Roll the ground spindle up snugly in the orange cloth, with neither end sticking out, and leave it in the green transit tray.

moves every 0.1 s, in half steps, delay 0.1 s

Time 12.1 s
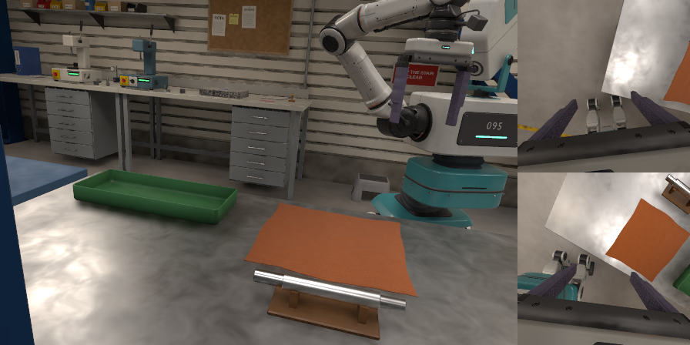C517 R594527449500600500401500486128e553479509 L669531425500600500401500486128e720479478

hold
B503500497
B509500492
B512500490
B508500494
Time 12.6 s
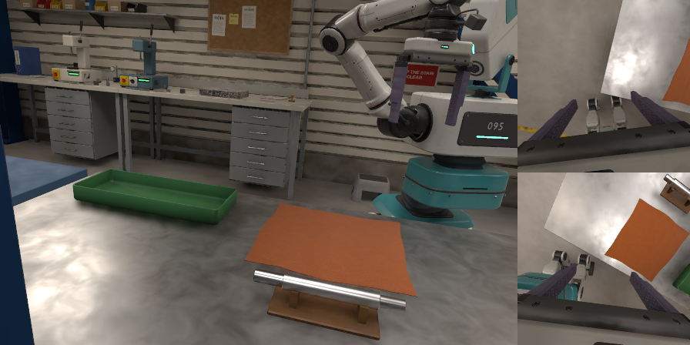C517 R593527447500600500401500488128e552479508 L667531422500600500401500488128e719479474

hold
B500500499
B501500498
B503500497
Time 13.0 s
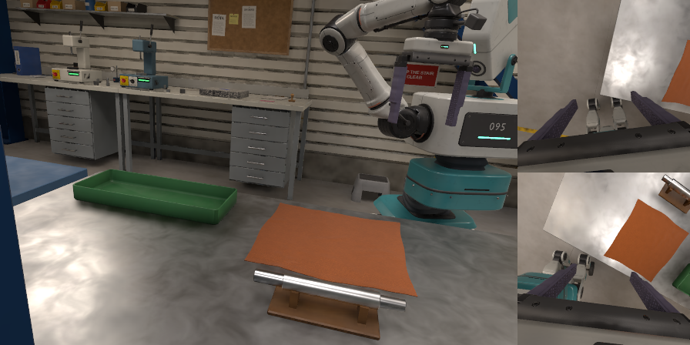C517 R592527447500600500401500489128e552479507 L667531421500600500401500489128e719479473

B505500496
B505500496
B506500495
B507500494
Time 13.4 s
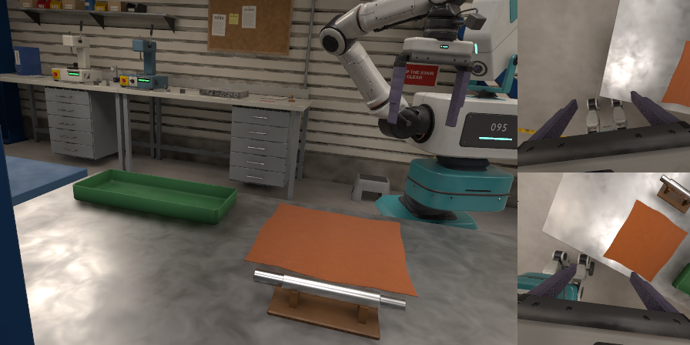C517 R592527446500600500400500490128e552479507 L666531419500600500401500490128e719479470

B507500494
B508500493
B508500493
B509500492
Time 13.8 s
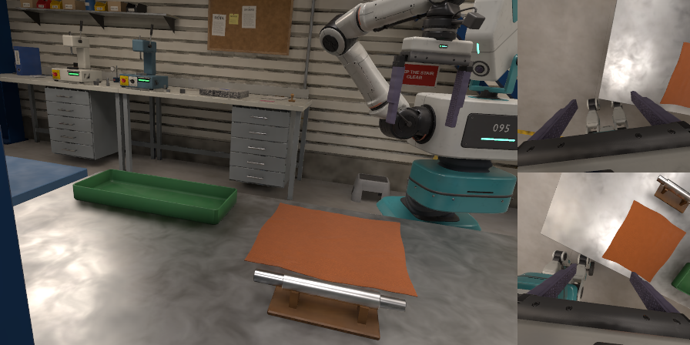C517 R590527444500600500400500492128e552479506 L664531415500600500400500492128e718479465

B510500492
B510500491
B510500491
B510500491
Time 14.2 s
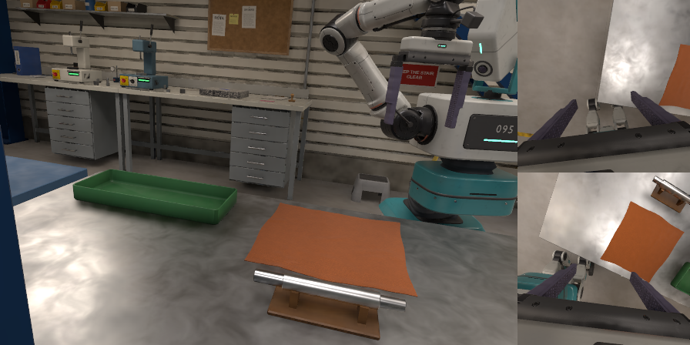C517 R588527441500600500400500495128e552479504 L661531411500600500400500495128e716479459

B511500491
B511500491
B511499491
B510499490
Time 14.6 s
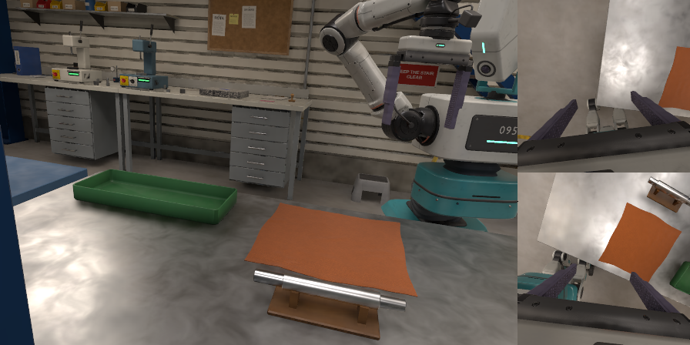C517 R586527439500600500400500498128e552479503 L658531406500600500400500497128e715479453

B510500490
B510500491
B510500492
B509500492
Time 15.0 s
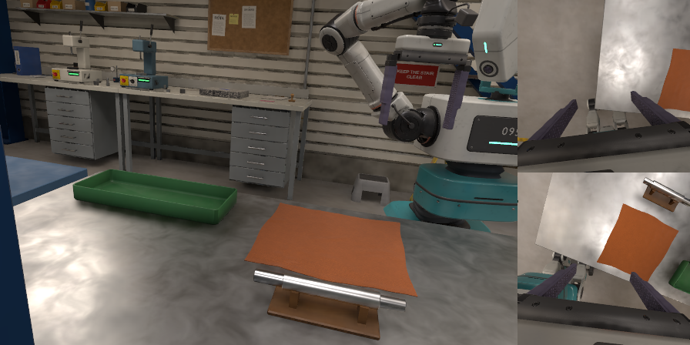C517 R584527436500600500400500500128e551479501 L655531402500600500400500500128e713479447

B509500492
B508500493
B508500493
B507500494
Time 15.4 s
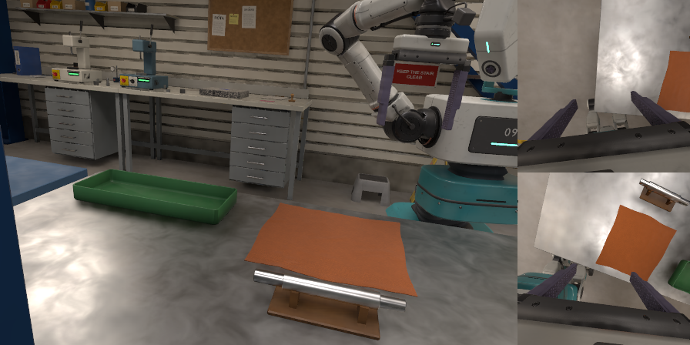C517 R583527435500600500400500503128e551479500 L652531399500600500400500502128e711479443

B506500495
B506500495
B505500496
B504500497
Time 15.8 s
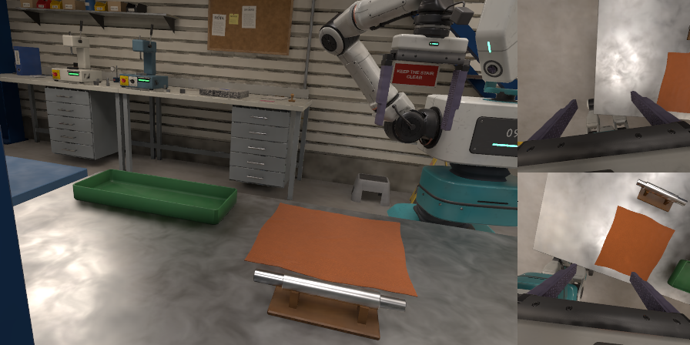C517 R581527433500600500400500504128e551479499 L651531396500600500400500504128e710479439

B503500497
hold
hold
hold
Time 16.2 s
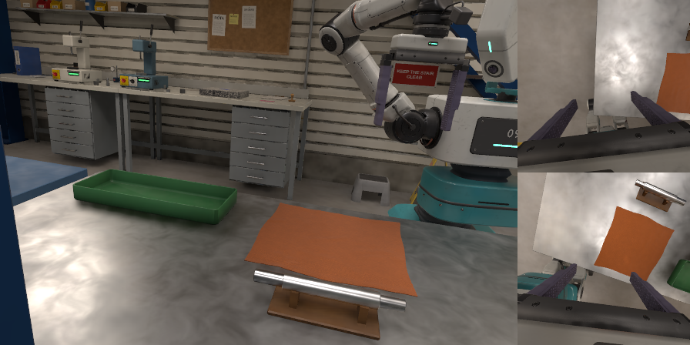C517 R581527433500600500400500505128e551479499 L650531396500600500400500505128e710479438

hold
hold
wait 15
R483514477499518499460
R465530451497536497460
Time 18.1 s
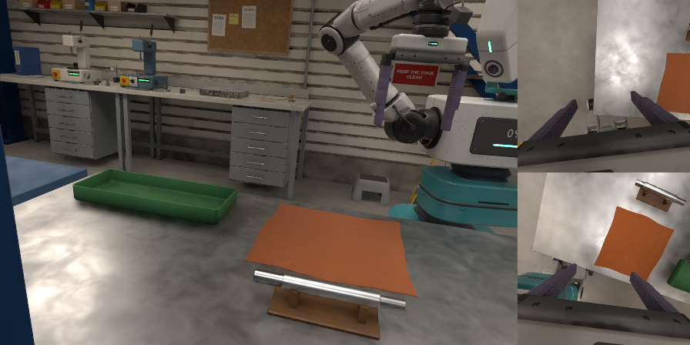C517 R581527433500600500400500506128e551479499 L650531396500600500400500504128e710479438

R449544429497550497460e486512463
R441552418494560497500e484516453
R438554412494564497500
R436554414493564499460
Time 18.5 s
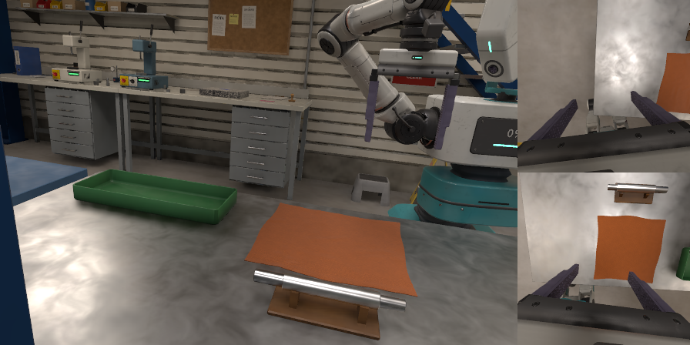C517 R569537417502600497411503545096e549481489 L650531396500600500400500504128e710479438

R435552412493564499462e494516446
R436552411493564499500e491522441
R436554411493564496500e500518438
R436554411492564497500e508516435
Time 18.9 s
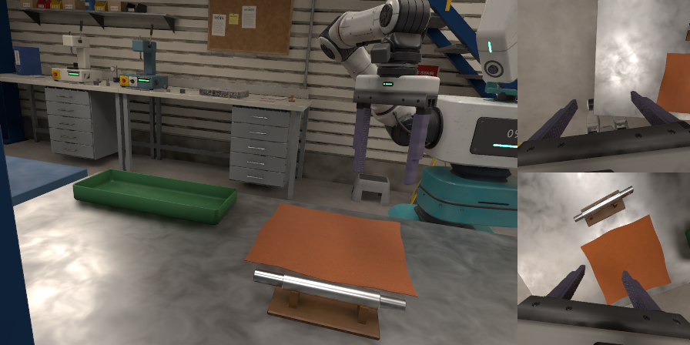C517 R555549398502600493442507581074e548484476 L650531396500600500400500505128e710478439

R435552412493564499500e504530431
R435552412493564499500e507536425
R435554412493566499500e511542421
R439550414493562499500e513552419
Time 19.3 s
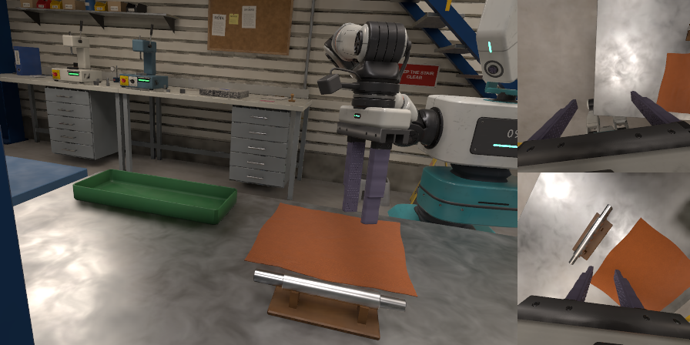C517 R541561379499599489487511599050e551492459 L650531396500600500400500504128e710479439

R449542427494552497500
R462532445494540497500
R479518467494522500500
R491506486496508501500
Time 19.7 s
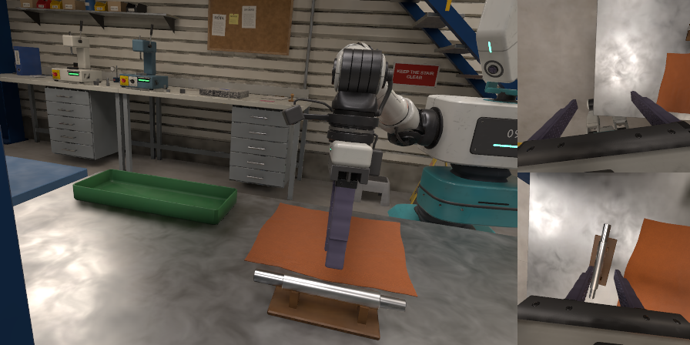C517 R531569365497599487523514596050e554501446 L650531395500600500400500504128e710479439

hold
hold
hold
R501522496
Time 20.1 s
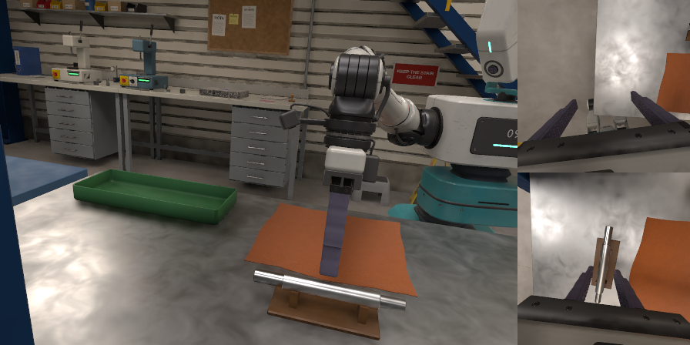C517 R530570364496599485524515596050e554501446 L650531396500600500400500504128e710479438

R500544492
R499552490
R499546490500502500500
R500526494
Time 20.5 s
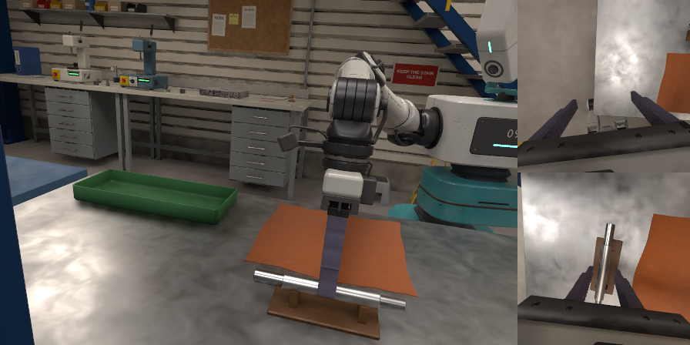C517 R530580362496599486525515596050e554505444 L650531396500600500400500504128e710479438

R501508499
hold
R500500500500500500460
R500500500500500500460
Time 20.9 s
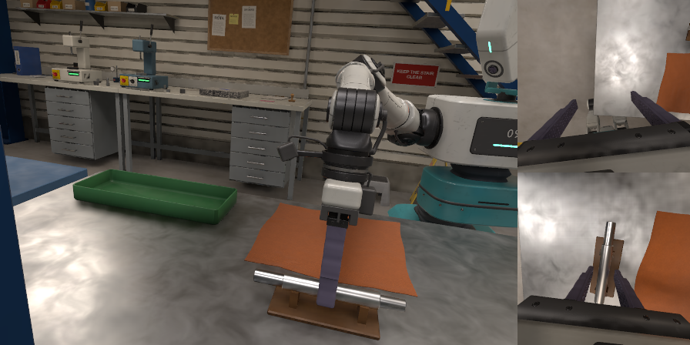C517 R530581362496599486525515596050e554506444 L650531396500600500400500504128e710479438

R500500500500500500460
R500500500500500500460
R500500500500500500475
hold
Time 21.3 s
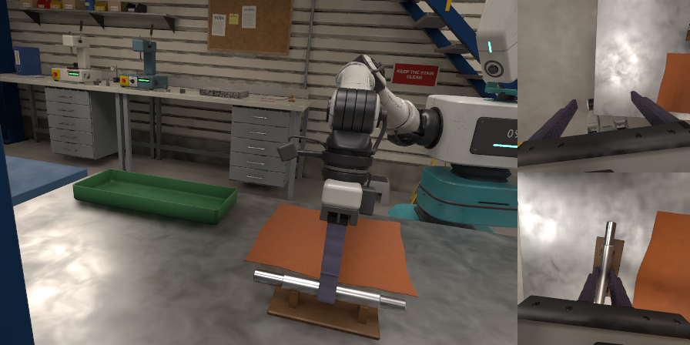C517 R530581362496599485525515596024e554506444 L650531396500600500400500504128e710479438

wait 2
R500474503
R506452508501504499500
R521450527500524497500
R537466551500546497500
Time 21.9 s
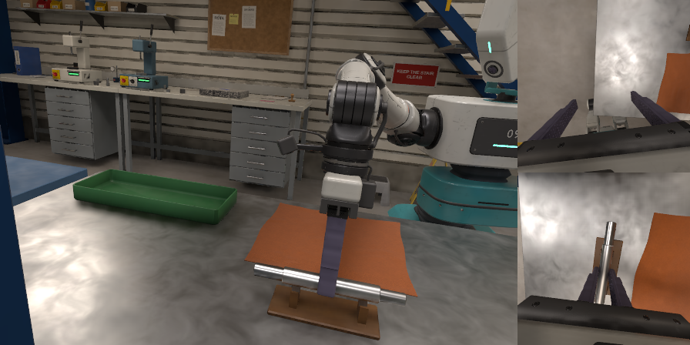C517 R531575363497599486529514595024e554501446 L650532395500600500400500504128e710479438

R545484565501558496500e477454562
R548492571504560493500e472474562
R551496571504562493500e475480557
R552494572503562494500
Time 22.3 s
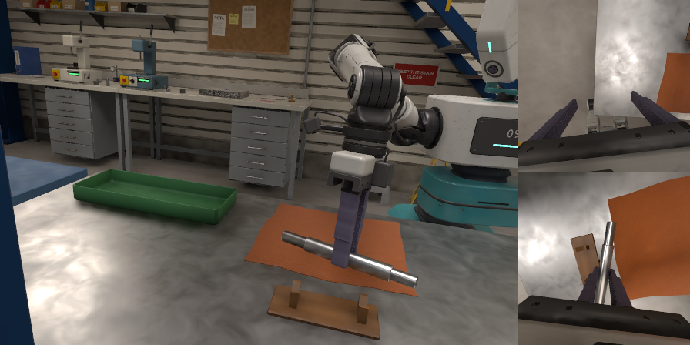C517 R541573378495599490566511574024e549493460 L650532395500600500400500505128e710479438

R554494571503562494500
R552496572504562493500
R552498572504562493500e492486545
R551496571504564493500e489490545
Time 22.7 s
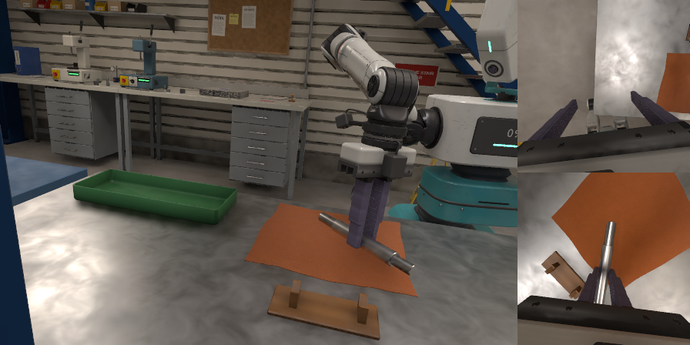C517 R552574394495600495593506536024e547488471 L650532395500600500400500504128e710479438

R551496571504564493500e500482542
R551498571506562494500e500486542
R545508562504554496500e490500535
R535522549503544494500
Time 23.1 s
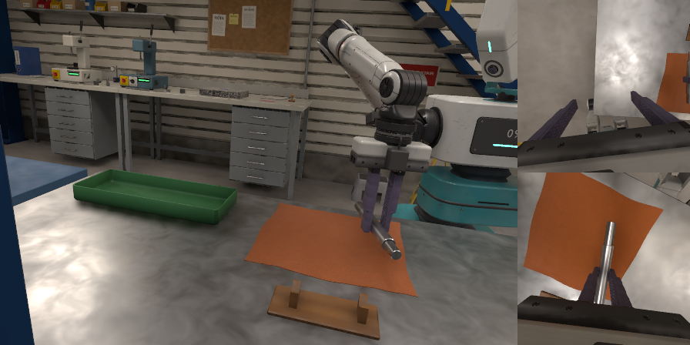C517 R563574409498600499599502489024e546486480 L650532396500600500400500504128e710479438

R521540530503526497500
R508550511
R503544503
R501528501
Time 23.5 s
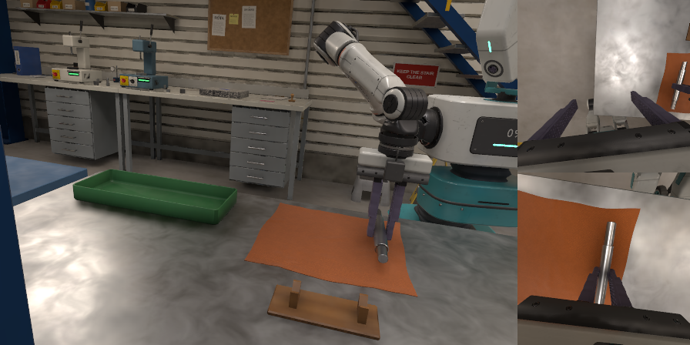C517 R567584414500600501597501474024e545487479 L650532395500600500400500504128e710479438

R500510500
hold
hold
hold
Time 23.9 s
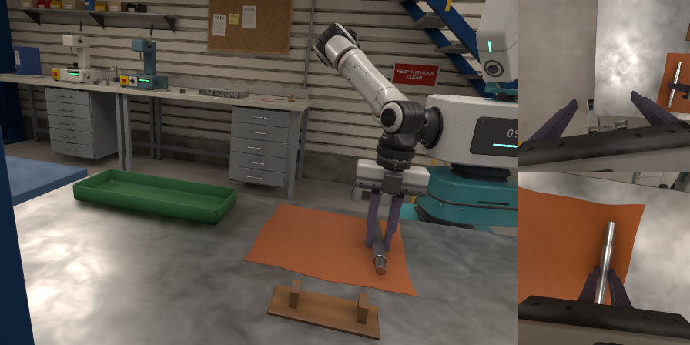C517 R567587414500600500597500474024e545488478 L650531396500600500400500504128e710478438

R500498500
R500502500500500500512
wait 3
R501498501
R501478501
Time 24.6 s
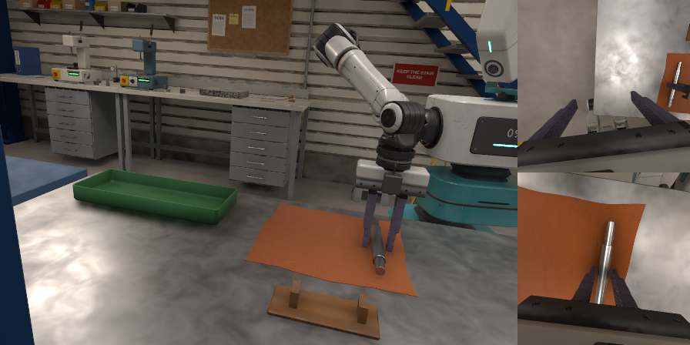C517 R567588414500600500597500474036e545488478 L650531396500600500400500504128e710478438

R504458499
R524460493
R547474487e514490483
R558498484e510502467
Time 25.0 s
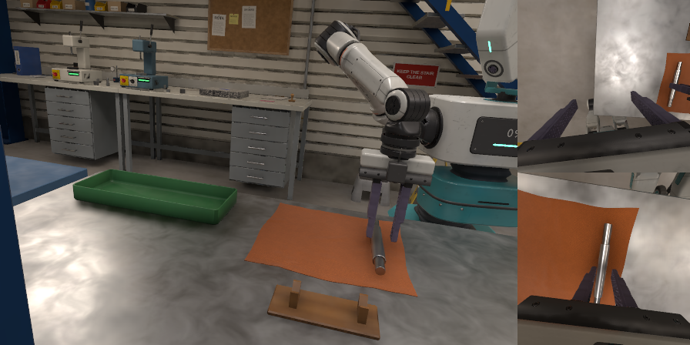C517 R571580413500600500597500474036e547485478 L650531396500600500400500504128e710479438

R554518486e503512460
R534534491e493522467
R513544496e490520479
R501536499e492514489
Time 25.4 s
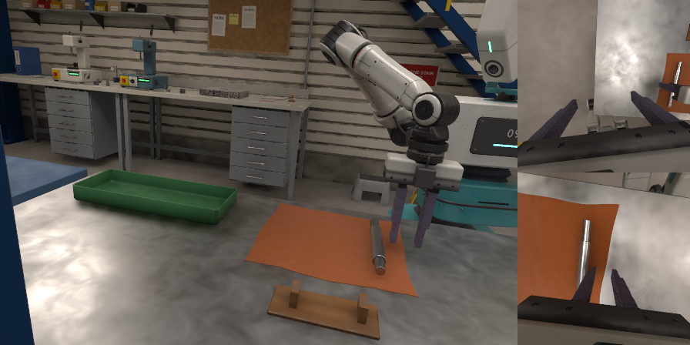C517 R580585411499600501597501474036e547488470 L650531396500600500400500505128e710479438

R500522500
R500510500
hold
hold
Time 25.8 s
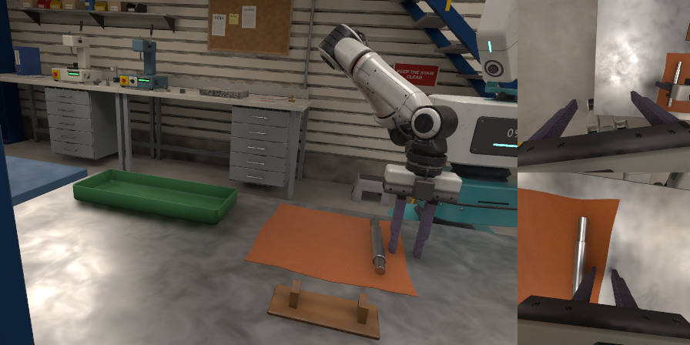C517 R580588411499600500597501474036e547489469 L650531396500600500400500504128e710478438

R499508501500500497492
R494506503500500497484
R492506503
R492506503500500500476
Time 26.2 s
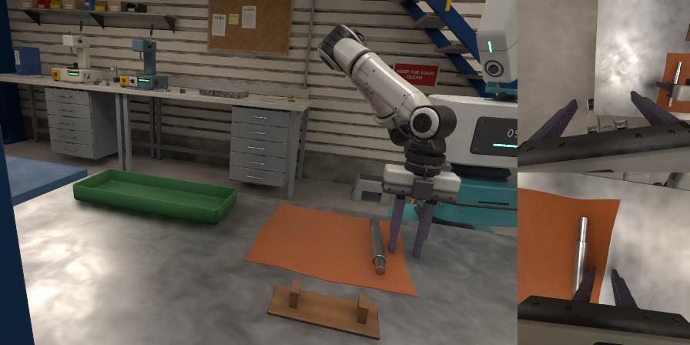C517 R579588411499600500597501474024e546490470 L650531396500600500400500504128e710479438

R494506503
R494506503500500497494
R494506503501500499494
hold
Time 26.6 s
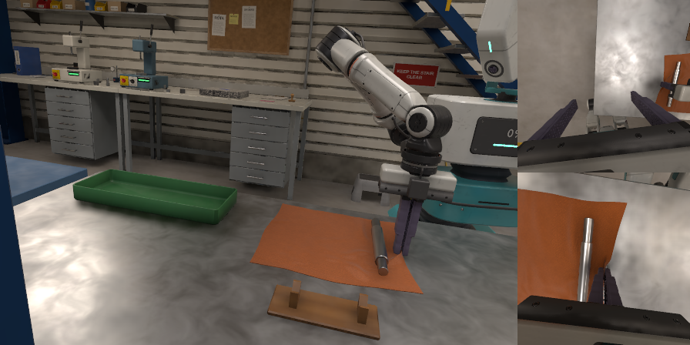C517 R578588411500600500597500474003e545490471 L650531396500600500400500504128e710479438

R499506501500500500495
hold
hold
R499502501
R492486503
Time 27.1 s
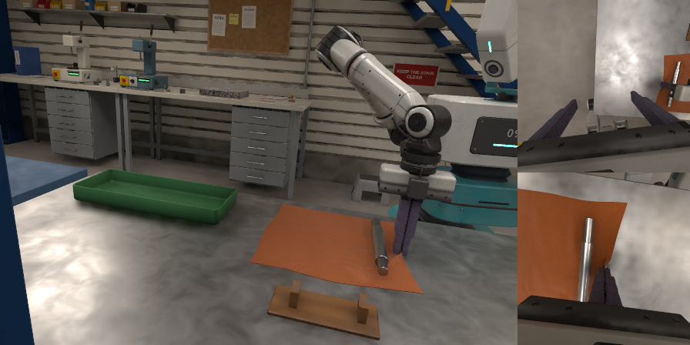C517 R578588411500600500597500474002e545490472 L650531396500600500400500504128e710479438

R484464504
R475454509
R463458511
R453474513
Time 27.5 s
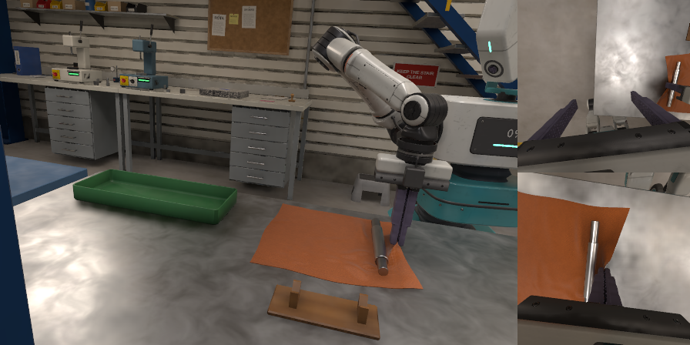C517 R574581413500600500597500474002e543490479 L650531396500600500400500505128e710479438

R446486514
R442496516
R442506516
R442512516
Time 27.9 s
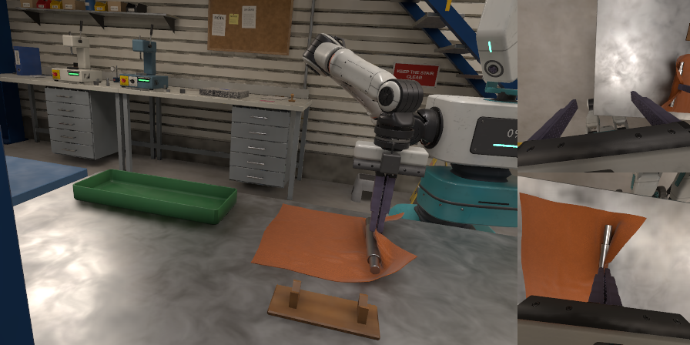C517 R562578416500600500597499474002e538495486 L650531396500600500400500504128e710479438

R445516516
R448522516
R449528514
R453528513
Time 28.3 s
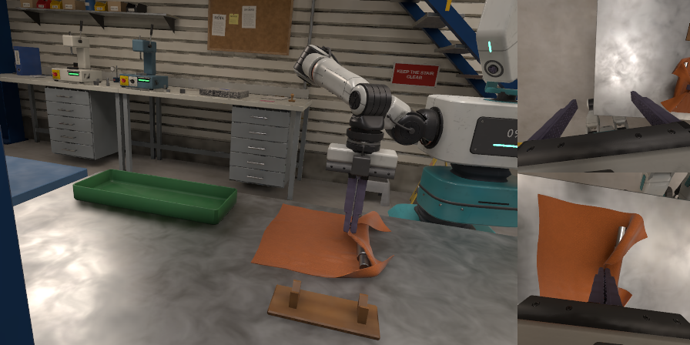C517 R550583419500600500597500474002e534502492 L650531396500600500400500504128e710479438

R462524510501500501512
R477514506
hold
R500500500
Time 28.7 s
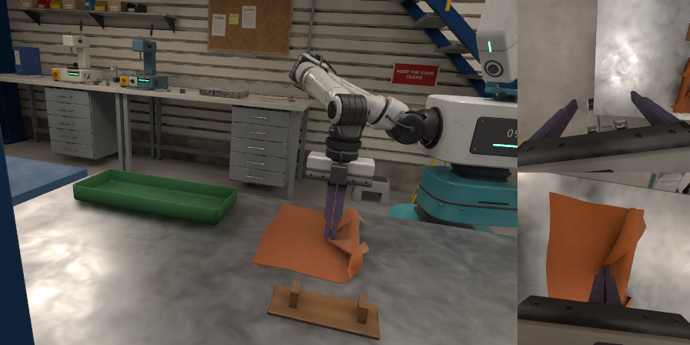C517 R543587421500600500597500474013e533505494 L650531396500600500400500504128e710479438

R500496500500500500524
R503478500
R508462497500494500500
R527466493500468500500
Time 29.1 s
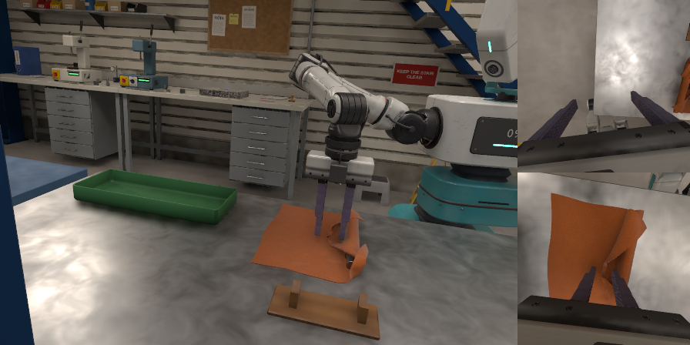C517 R544584421500600500597500474038e533503494 L650531396500600500400500505128e710479438

R545480489500442500500
R555490484500430500500
R555492484500430500500
R551492486501438499500
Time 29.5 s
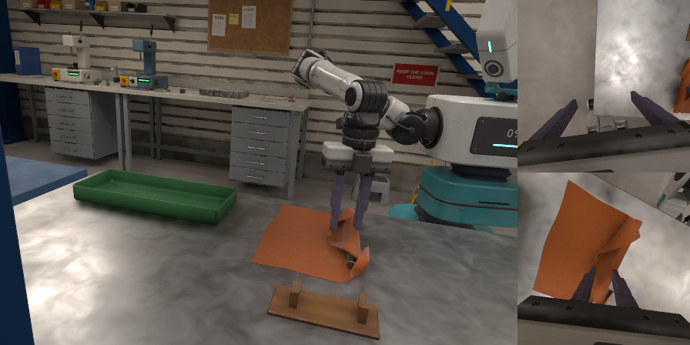C517 R553579418499600500599501517038e534501489 L650531396500600500400500504128e710479438

R542494489500448497500
R527496493499466499500
R513498496499484499500
hold
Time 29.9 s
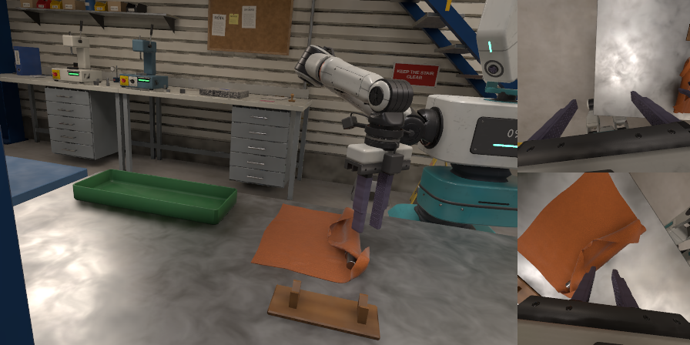C517 R561578416500600500587500549038e536500485 L650531396500600500400500505128e710479438

hold
R500500500500500500500
hold
R500504500
R500518500
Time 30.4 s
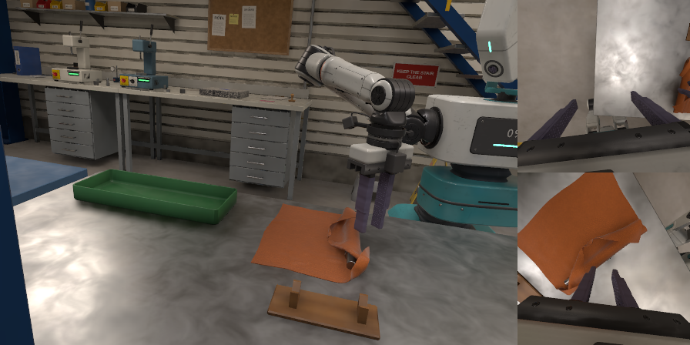C517 R562578416500600500587500550038e536500485 L650531396500600500400500504128e710479438

R497532503
R480524506
R459508510
R449506514
